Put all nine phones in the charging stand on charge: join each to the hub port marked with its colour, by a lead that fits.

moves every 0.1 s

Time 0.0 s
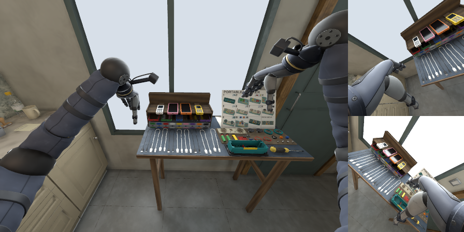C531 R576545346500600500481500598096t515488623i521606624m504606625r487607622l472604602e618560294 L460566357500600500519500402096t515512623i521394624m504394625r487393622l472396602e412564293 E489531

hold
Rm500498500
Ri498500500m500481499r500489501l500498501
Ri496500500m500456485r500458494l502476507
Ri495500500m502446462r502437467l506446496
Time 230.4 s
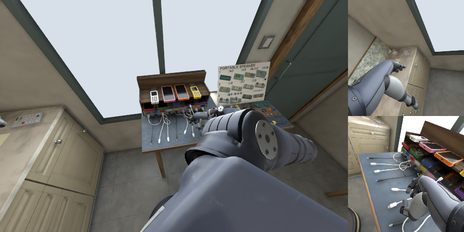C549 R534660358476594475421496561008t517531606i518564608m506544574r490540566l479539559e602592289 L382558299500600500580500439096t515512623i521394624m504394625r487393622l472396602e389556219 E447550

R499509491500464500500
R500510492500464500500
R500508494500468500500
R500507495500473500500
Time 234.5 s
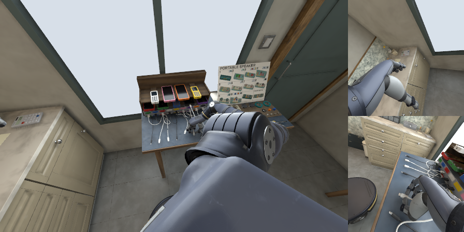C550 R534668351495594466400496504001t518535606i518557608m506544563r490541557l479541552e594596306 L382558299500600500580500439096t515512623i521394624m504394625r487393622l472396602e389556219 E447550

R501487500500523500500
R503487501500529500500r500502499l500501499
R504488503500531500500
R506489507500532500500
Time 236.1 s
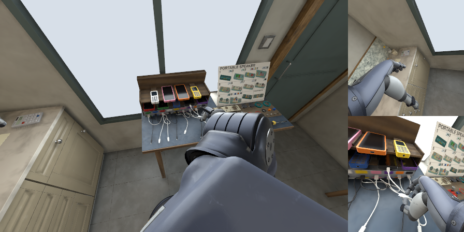C549 R548654374470594517541496591001t518535606i518557608m506545563r490543556l478542550e577620266 L382558299500600500580500439096t515512623i521394624m504394625r487393622l472396602e389556219 E447550

R510498516500533499500e479514518
R510498516500533499500e474516522
R509498516499532500500e468517526
R509499517499531500500e463516529
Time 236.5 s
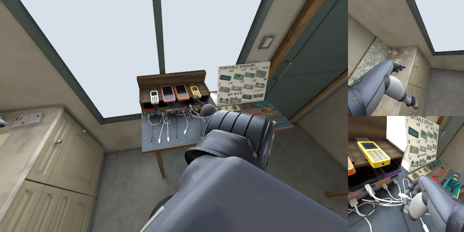C549 R553653382481594530580497560001t518535606i518557608m506545563r490543556l478542550e566626275 L382558299500600500580500439096t515512623i521394624m504394625r487393622l472396602e389556219 E447550

R509499516499531499500e463513531
R508500514499528499500e468508531
R506500513499523499500
R505500511499517499500
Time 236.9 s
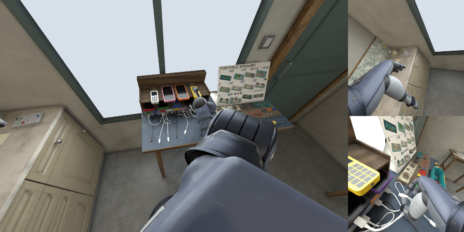C549 R557652388495594534597496525001t518535606i519557608m506545563r490543556l478542550e552630287 L382558299500600500580500439096t515512623i521394624m504394625r487393622l472396602e389556219 E447550

R503500509500512500500t501509496i502491495
R501500508500507500500t500505498i501494497
R500500508t500504498i500495497
R499500507
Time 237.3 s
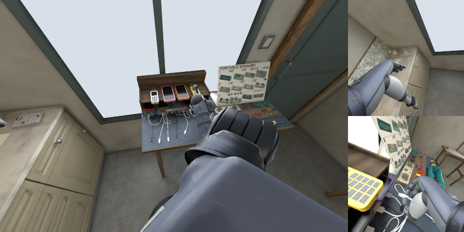C549 R557653391498594534599496516001t518534606i518557608m506545563r490543556l478542550e548630293 L382558299500600500580500439096t515512623i521394624m504394625r487393622l472396602e389556219 E447550

R499500505
hold
R500499501
hold
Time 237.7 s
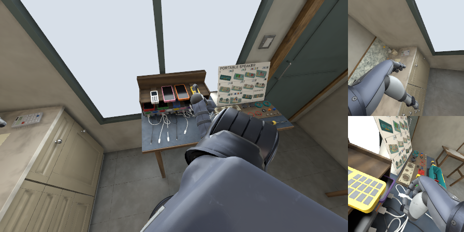C549 R557652393498594534598496517001t518534606i518557608m506545563r490543556l478542550e547629295 L382558299500600500580500439096t515512623i521394624m504394625r487393622l472396602e389556219 E447550

hold
hold
hold
R500500500
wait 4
R500500501
R499500508501501500500
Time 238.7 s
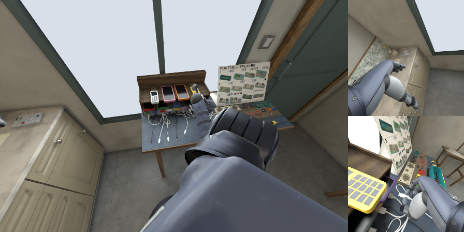C549 R557653394498594534599496517001t518534606i518557608m506545563r490543556l478542550e547629295 L382558299500600500580500439096t515512623i521394624m504394625r487393622l472396602e389556219 E447550

R498500515
R498501514
R498500510
R499499506
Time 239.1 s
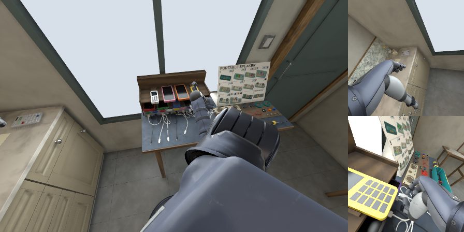C550 R556653399498594535599496516001t518534606i518557608m506545563r490543556l478542550e546628300 L382558299500600500580500439096t515512623i521394624m504394625r487393622l472396602e389556219 E447550

R499499503
R499500503
R499500503
R499500503
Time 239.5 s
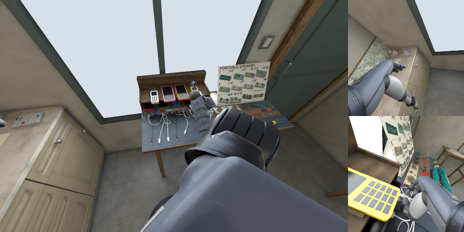C549 R556653400498594535599496516001t518535606i518557608m506545563r490543556l478542550e545628301 L382558299500600500580500439096t515512623i521394624m504394625r487393622l472396602e389556219 E447550

R499500503
R499500503t501505498i501494497
Rt502507497i502493496
Rt502508496i502492495
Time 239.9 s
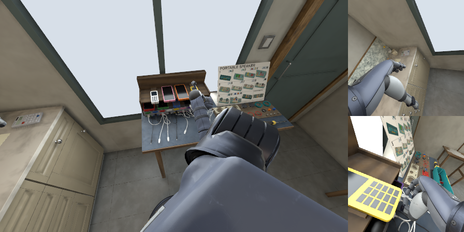C549 R556653401498594535599496516001t518535606i519557608m506545563r490543556l478542550e545628302 L382558299500600500580500439096t515512623i521394624m504394625r487393622l472396602e389556219 E447550

R500500501t502509495i502491494
Rt502510495i501490494
Rt502513493i502487492l500500501
Rt503521487i504481486m500500501r500500501
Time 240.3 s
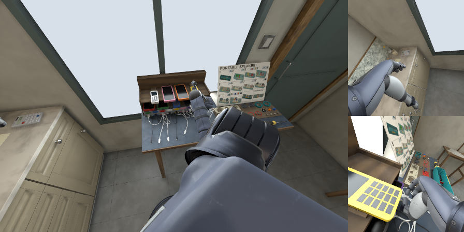C549 R556652401498594535599496516001t518535606i518557608m506545563r490543556l478542551e545628302 L382558299500600500580500439096t515512623i521394624m504394625r487393622l472396602e389556219 E447550

R500500501t503523485i505479484
R500500502t503524484i505477483
R500499503500501500500r500500499
R499499504501502500500m500500499
